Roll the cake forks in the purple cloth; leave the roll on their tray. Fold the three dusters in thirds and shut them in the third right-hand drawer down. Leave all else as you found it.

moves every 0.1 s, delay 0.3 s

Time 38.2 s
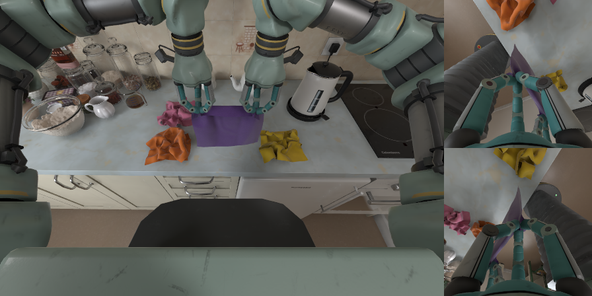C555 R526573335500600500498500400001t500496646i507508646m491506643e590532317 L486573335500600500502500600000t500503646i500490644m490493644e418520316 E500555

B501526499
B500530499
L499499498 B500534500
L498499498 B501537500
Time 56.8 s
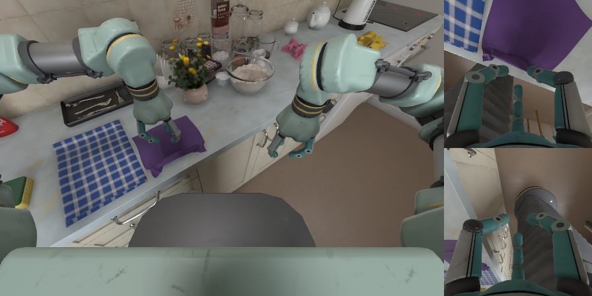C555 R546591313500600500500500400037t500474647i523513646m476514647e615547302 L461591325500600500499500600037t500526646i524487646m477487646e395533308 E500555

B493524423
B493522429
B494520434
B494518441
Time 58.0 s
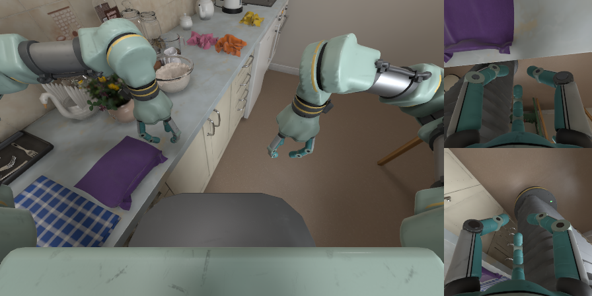C555 R546591313500600500500500400037t500474647i523513646m476514647e614548306 L461591325500600500499500600037t500526646i524487646m477487646e394533305 E500555

hold
hold
hold
E503499
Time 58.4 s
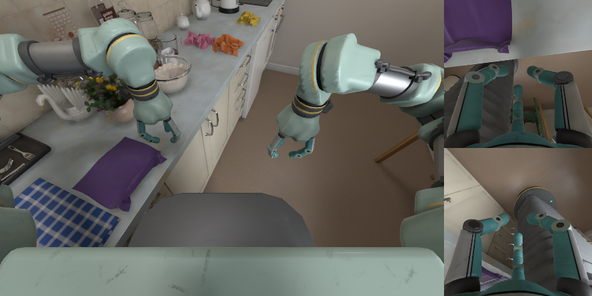C555 R546591312500600500500500400037t500474647i523513646m476514647e614547306 L461591325500600500499500600037t500526646i524487646m477487646e394533305 E500555

E519496
E548491
E584485
E616479
E637475
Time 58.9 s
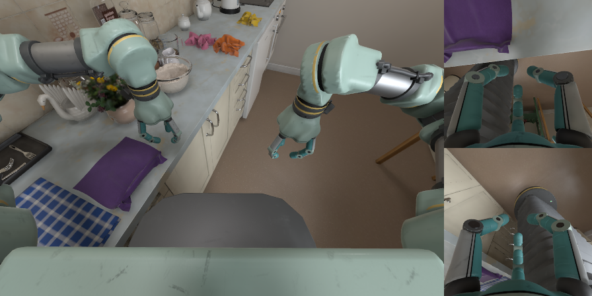C555 R549591311500600500497500400037t500474647i523513646m476514647e616548302 L464591326500600500502500600037t500526646i524487646m477487646e396533308 E502555

E643474
E634476
E610480
E574486
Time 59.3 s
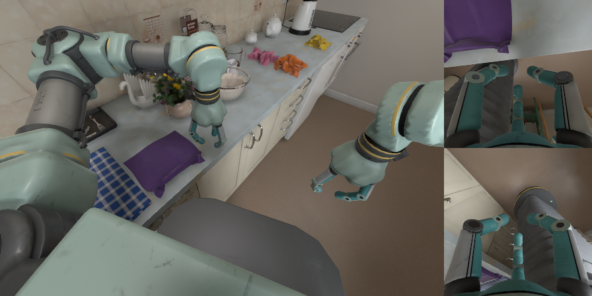C549 R583593275500600500447500415037t500474647i523513646m476514647e637550234 L518593331500600500552500585037t500526646i524487646m477487646e450535350 E532549

hold
hold
hold
hold
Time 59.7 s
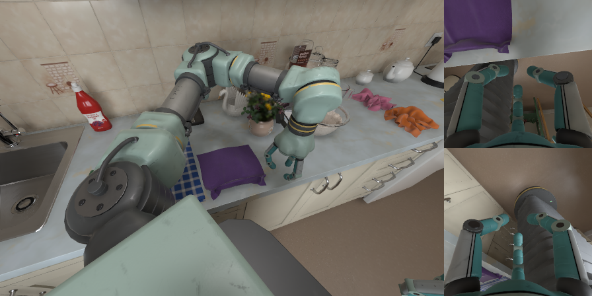C545 R595594243500600500420500439037t500474647i523513646m476514647e631551185 L554594318500600500579500561037t500526646i524487646m477487646e497537360 E553545

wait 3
Lt500505502i503498502m496498502
Lt500520505i516490505m483490505
Lt500536505i533480504m466481504
Lt500543500i541476499m459477499
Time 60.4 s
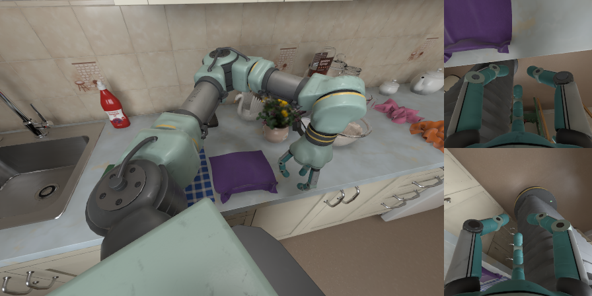C545 R596595239500600500418500442037t500474647i523513646m476514647e629551180 L557595316500600500581500558039t500527647i524487647m476486647e502537360 E555545

Lt500535495i532481495m468482495
Lt500521495
hold
hold
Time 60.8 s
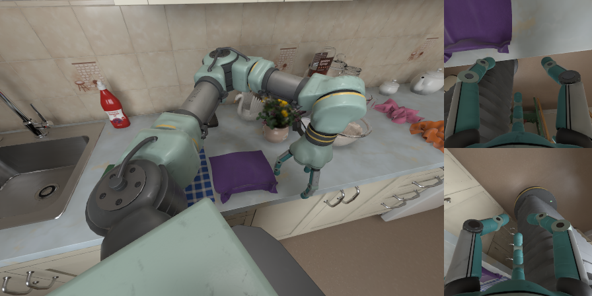C545 R596595239500600500418500442037t500474647i523513646m476514647e629551180 L557595316500600500581500558121t500568651i559466651m440466651e502537360 E555545

hold
L493498503500498500500t500492500i496503500m505502500
L486498508500495500500t500487500i490506500m511506500
L476497516500492500500i490506500
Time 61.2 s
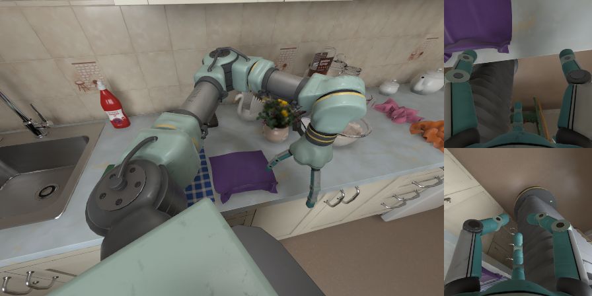C545 R596595239500600500418500442037t500474647i523513646m476514647e629551180 L557595316500600500581500558142t500582647i570459647m429460647e502537360 E555545

L469497521500489500500t500492499i491505499m509505499
L464496524500487500500t500494500i491505500m510505500
L463496524500487500500t500495500i491506500m510506500
L463496524500487500500t500494500i490506500m511506500
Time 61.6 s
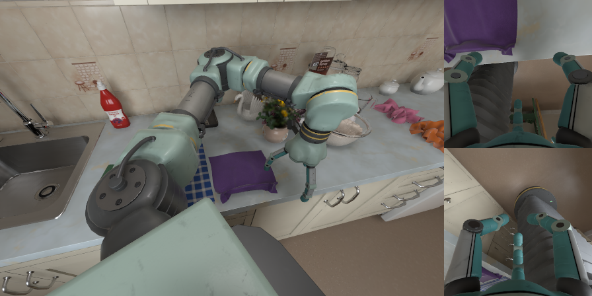C545 R596595239500600500418500442037t500474647i523513646m476514647e629551180 L552594319500600500578500563123t500570647i560465647m440465647e493537362 E555545

L464496523500487500500t500493500i490506500m510506500
L464497523501487501500t500492500i490506500m510506500
L464496523501487501500t500492500i490506499m510506498
L464496524501487501500t500492500i490506495m510506494
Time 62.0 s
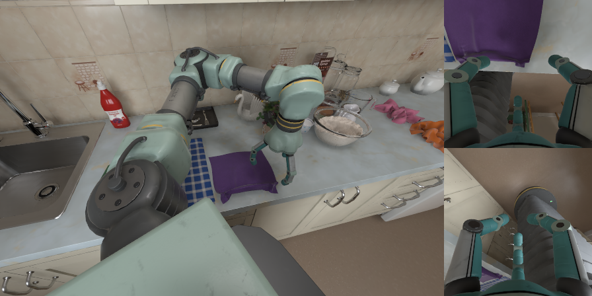C545 R596594239500600500418500442037t500474647i523513646m476514647e629551180 L540593328501600499567500574100t500562647i549472647m452472647e477538364 E555545

L464496524500487500500t500492500i490506491m510506490
L465497525500488500500t500492500i489506487m511506488
L466498527500488500500t500489495i490506491m510506492
L468498528500489500500t500488491i491505495m509505496
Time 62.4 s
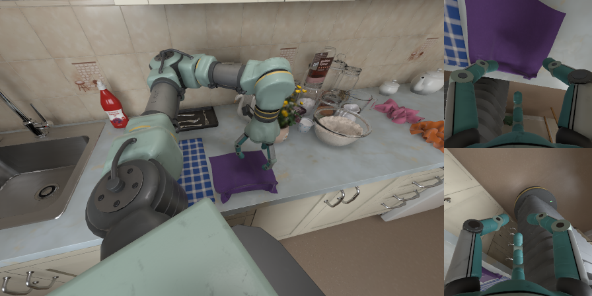C545 R596595239500600500418500442037t500474647i523513646m476514647e629551180 L526592338500600500552500585070t500551647i534480642m467481641e460540363 E555545

L468499529500489500500t500488488i492504498m507504498
L468499528500489501500t500488490m505503499
L468499529501489501500t500491494
L468498528501489501500t500493498
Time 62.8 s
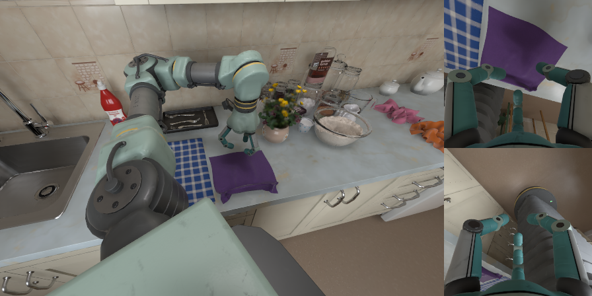C545 R596594239500600500418500442037t500474647i523513646m476514647e630551180 L516592346501600500542500591046t500538640i524486633m477487633e445543359 E555545

L468498529501489500500t500495500
L469498528500489500500t500503502i499501500
L469499529500489500500t500499499i492505496m508504496
L469499528500489500500t500497499i500501500m500500501
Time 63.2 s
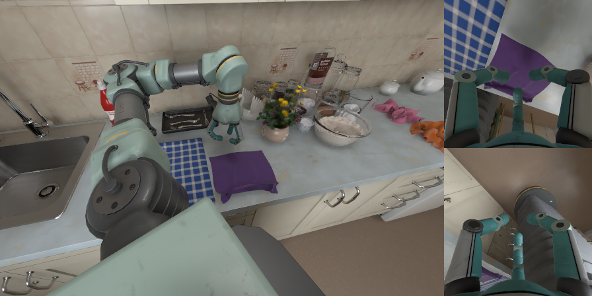C545 R596594239500600500418500442037t500474647i523513646m476514647e630551180 L505592357500600500529500596032t500527633i520488632m481489632e434546354 E555545

L468499529501489500500i502499501m498499501
L469499529501489500500
L471500530501490501500
L473503532501492501500
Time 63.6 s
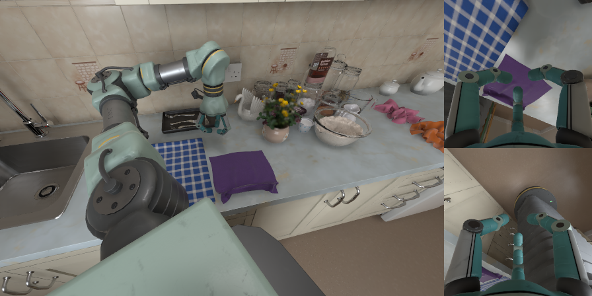C545 R596594239500600500418500442037t500474647i523513646m476514647e630552180 L494592367500600499516501599026t500525632i517491631m483490631e426549350 E555545

L475505533500493501500
L476507534500494500500
L477507534500494500500
L477507534501494500500
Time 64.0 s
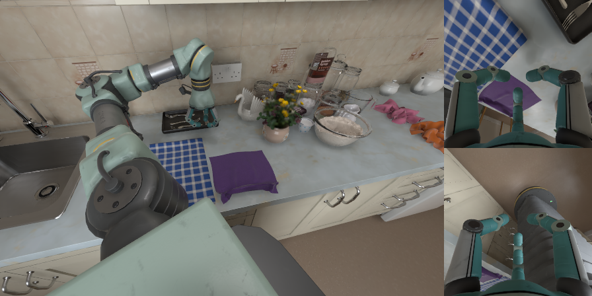C545 R596594239500600500418500442037t500474647i523513646m476514647e630552180 L484593378500600500505500600030t500523632i520489633m480489633e422550347 E555545

L477506534501494500500
L477506535501494500500
L477506535501493500500
L477507535501493500500
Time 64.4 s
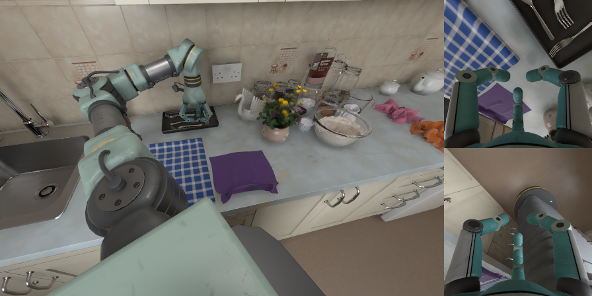C545 R596594239500600500418500442037t500474647i523513646m476514647e630552180 L474596392500600499496501600030t500523632i520489633m480488633e422550347 E555545

L477507534501493500500
L477506534501494500500
L478506533501494501500
L481504528501495501500
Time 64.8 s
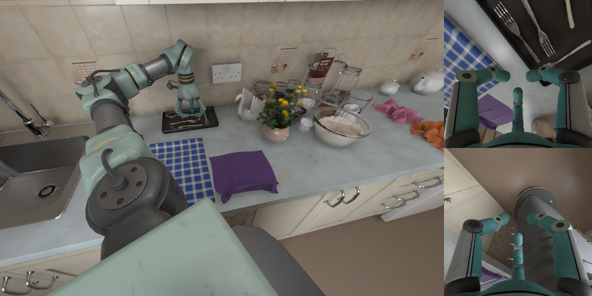C545 R596594239500600500418500442037t500474647i523513646m476514647e630552180 L466599405500600499488501599030t500523632i520489633m480488633e424549348 E555545

L485503521501496500500
L491501512
hold
hold
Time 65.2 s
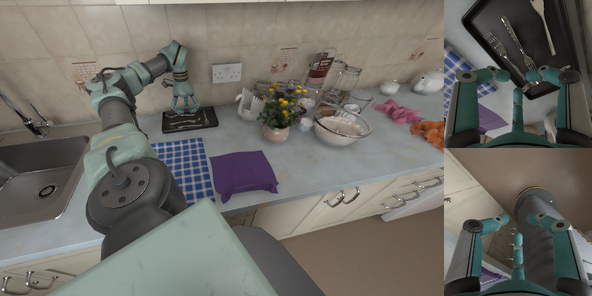C545 R596594239500600500418500442037t500474647i523513646m476514647e630552180 L460602414500600500482500598030t500523632i520489633m480488633e429549352 E555545

hold
hold
hold
L500498498
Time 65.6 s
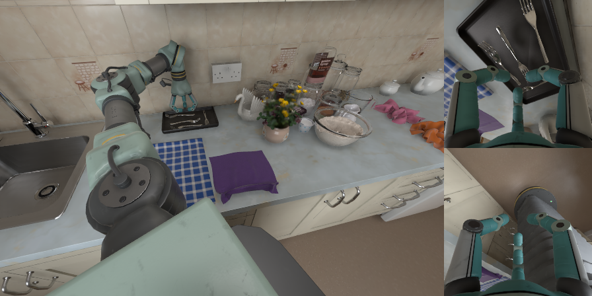C545 R596594239500600500418500442037t500474647i523513646m476514647e630552180 L459602417500600500481500598030t500523632i520489633m480488633e430549352 E555545

L501498498
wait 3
L500498498
hold
L499500498
L497504498
L495510497
L493516497500500501500
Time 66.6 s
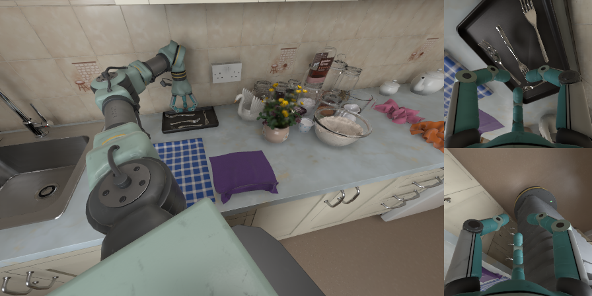C545 R596594239500600500418500442037t500474647i523513646m476514647e630552180 L459602417500600500481500598030t500523632i520489633m480488633e430549352 E555545

L492520497
L492522498
L494523498
L497523498
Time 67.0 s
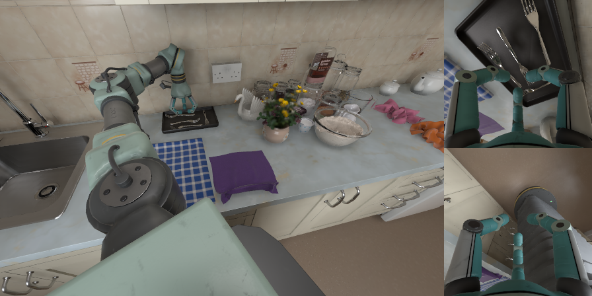C545 R596594239500600500418500442037t500474647i523513646m476514647e630552180 L457607416500600500481500598030t500523632i520489633m480488633e429549351 E555545

L498522498
L499517498
L500511498
hold
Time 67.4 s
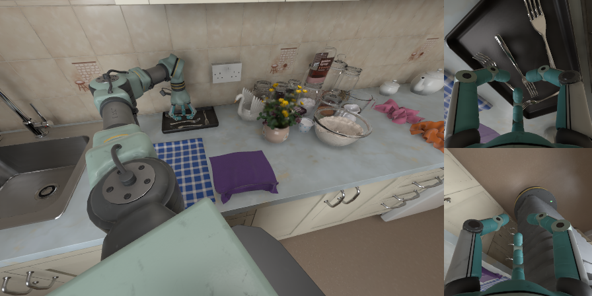C545 R596594239500600500418500442037t500474647i523513646m476514647e630552180 L455615416499600500481500598030t500523632i520489633m480488633e428550351 E555545

hold
hold
L500498499
L499499499
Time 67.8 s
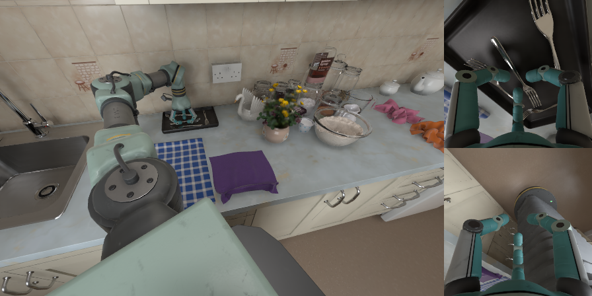C545 R596594239500600500418500442037t500474647i523513646m476514647e630552180 L455619416499600500481500598030t500523632i520489633m480488633e429550351 E555545

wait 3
L500499498
L500500498
L500501499
L500502499
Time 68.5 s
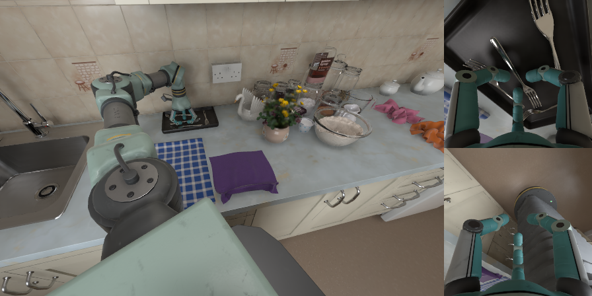C545 R596594239500600500418500442037t500474647i523513646m476514647e630552180 L455620416499600500481500598030t500523632i520489633m480488633e429551351 E555545

L500503499
L500503498
L500503498
L500498498
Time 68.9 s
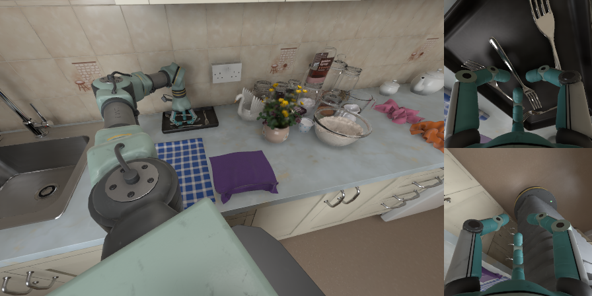C545 R596594239500600500418500442037t500474647i523513646m476514647e630552180 L455621416499600500481500598030t500523632i520489633m480488633e429551351 E555545

hold
hold
hold
hold
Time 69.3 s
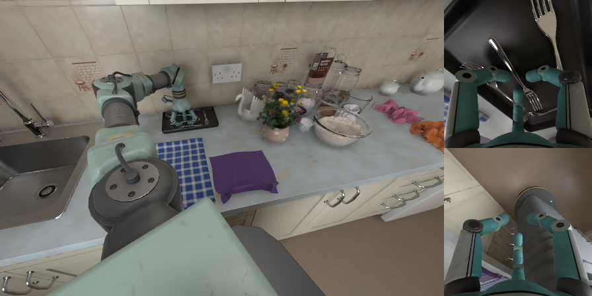C545 R596595239500600500418500442037t500474647i523513646m476514647e630552180 L455621416499600500481500598030t500523632i520489632m480489632e429551352 E555545

hold
Lt500497500i497502500m503502500
Lt500495500i496502500m504502500
Li496502500m504502500
Lt500496500i496502500m504502500
Lt500497500i496503500m504503500
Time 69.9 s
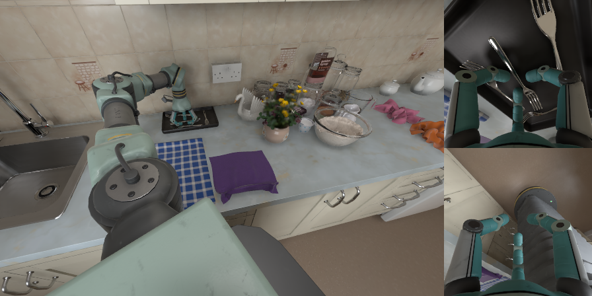C545 R596594239500600500418500442037t500474647i523513646m476514647e630552180 L455621416499600500481500598025t500520632i518490633m482490633e429551351 E555545

Lt500497500i496503500m504503500
Lt500496500i496503500m504503500
Lt500496500i496502500m504502500
Lt500496500i495502500m504502500
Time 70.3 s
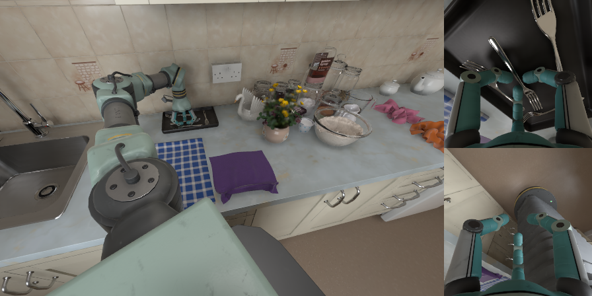C545 R596594239500600500418500442037t500474647i523513646m476514647e630552180 L455621416499600500481500598016t500517632i514492633m486492633e429551351 E555545

Lt500501500i495502500m505502500
L500499499i495503500m500500499
Li495503500m499500500
Lt500498499i499501499m501501499
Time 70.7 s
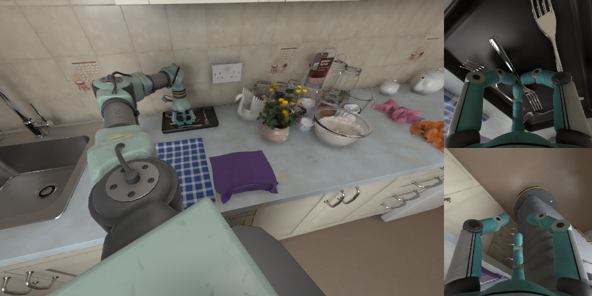C545 R596594239500600500418500442037t500474647i523513646m476514647e630552180 L455621416499600500481500598007t500513633i509494633m491494633e429551351 E555545

Lt500496498i498502497m505503497
Lt500494497i497503496m507504496
hold
L499499498t500496498
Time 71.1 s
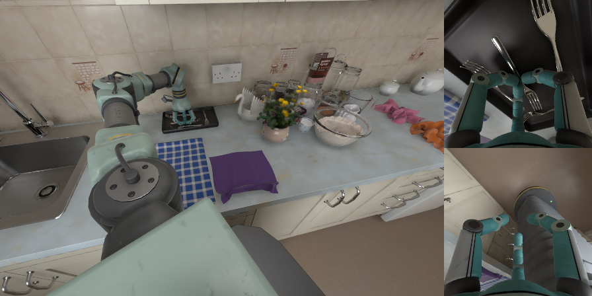C545 R596594239500600500418500442037t500474647i523513646m476514647e630552180 L456621416499600500481500598005t500514632i506496632m492495632e429551352 E555545

Li496503497m504503498
hold
hold
hold
L500499499
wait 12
L500495499i497504497m503504497
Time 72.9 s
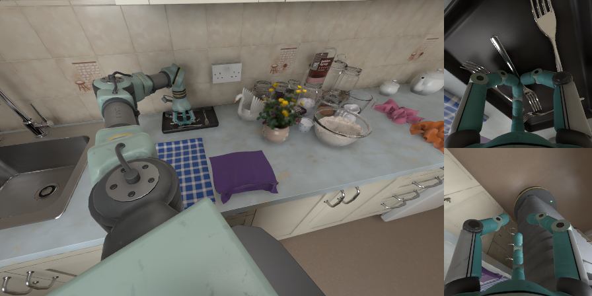C545 R596594239500600500418500442037t500474647i523513646m476514647e630552180 L455621416499600500481500598003t500513632i506496632m494496632e429551352 E555545

L500492498
L500488498
L499487498
L500486499
L500486498i496502496m504502497
L500486499t500496498i495502497m505502498
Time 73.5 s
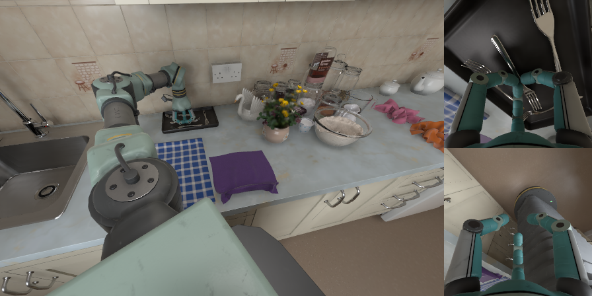C545 R596594239500600500418500442037t500474647i523513646m476514647e630552179 L455619416499600500481500598003t500513632i506496632m493496632e429550351 E555545

L500487498
hold
L500495498m504502497
hold
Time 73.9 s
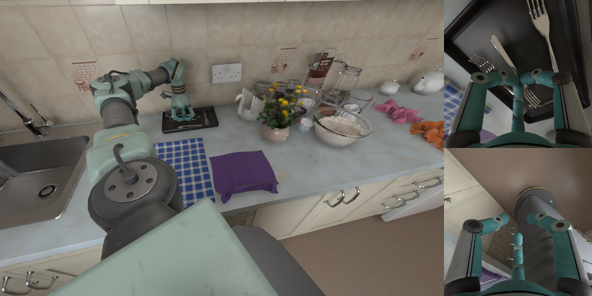C545 R596594239500600500418500442037t500474647i523513646m476514647e630552180 L455615416500600500481500598002t500513632i506497632m494497631e428550351 E555545

hold
L504494495
L508491489
L515486482
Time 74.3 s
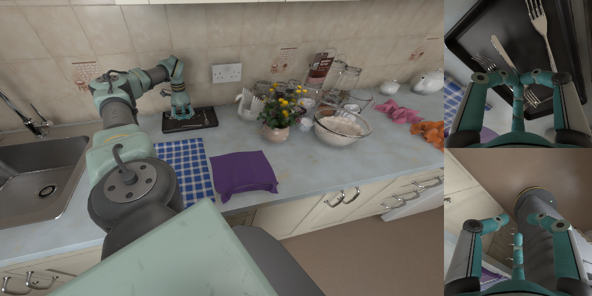C545 R596594239500600500418500442037t500474647i523513646m476514647e630552180 L456614416499600500481500598002t500513633i506497632m494497631e428550351 E555545

L520484476
L524486472
L525491469
L525496468
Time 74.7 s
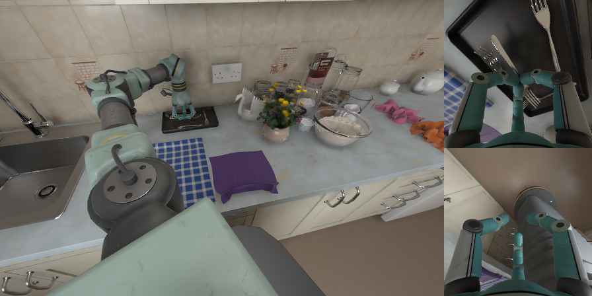C545 R596594239500600500418500442037t500474647i523513646m476514647e630552179 L459611412499600500481500598002t500513633i506497632m494497631e426549349 E555545

L525498467499500500500
L525498467
L524498467
L525498468
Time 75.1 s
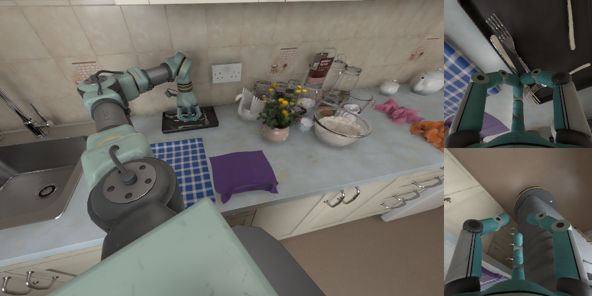C545 R596594239500600500418500442037t500474647i523513646m476514647e630552180 L468609403499600501481499598002t500513633i506497632m494497631e423549348 E555545

L525498468
L525498468
L525498467
L525498467
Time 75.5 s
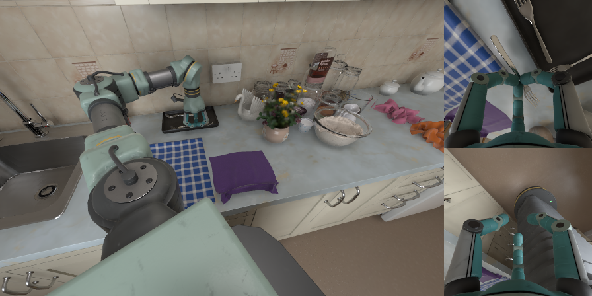C545 R596594239500600500418500442037t500474647i523513646m476514647e630552180 L476608392499600500481500598002t500513633i506497632m494497631e422549347 E555545

L525498467
L525498468
L525498468
L525498468
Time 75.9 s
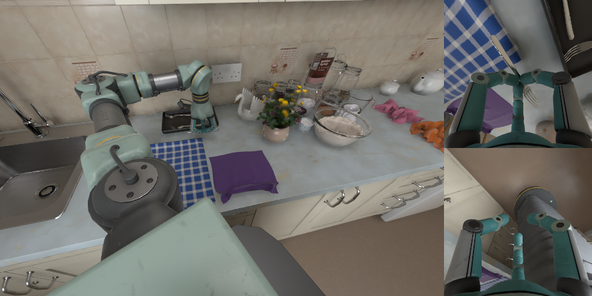C545 R596594239500600500418500442037t500474647i523513646m476514647e630552180 L485608381499600500481500598002t500513633i506497632m494497631e424549348 E555545

L525498468
L525498467
L525498467
L524498467
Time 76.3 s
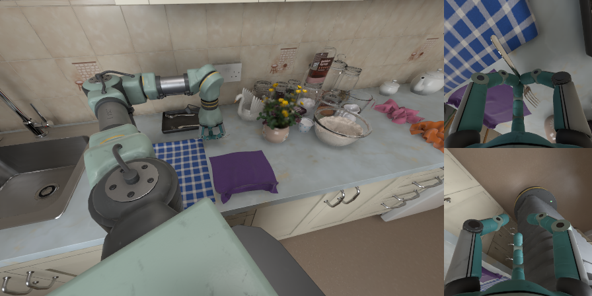C545 R596594239500600500418500442037t500474647i523513646m476514647e630552180 L495608369499600500481500598002t500513633i506497632m494497631e427549351 E555545

L524498468
Re501501501 L524499468e526498512
L524500467
L524501467
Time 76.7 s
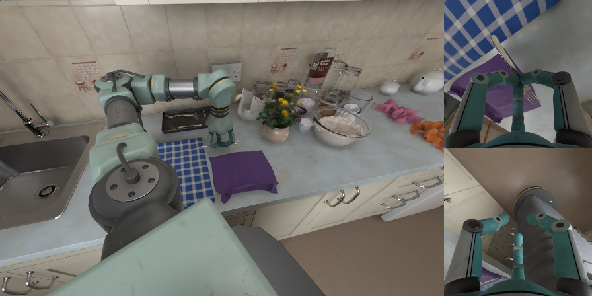C545 R596595239500600500418500442037t500474647i523513646m476514647e630551180 L503608359499600500481500598002t500513633i506497632m494497631e434550354 E555545

L523503466
L522503466
L522503466e535502512
L522504466e539502510
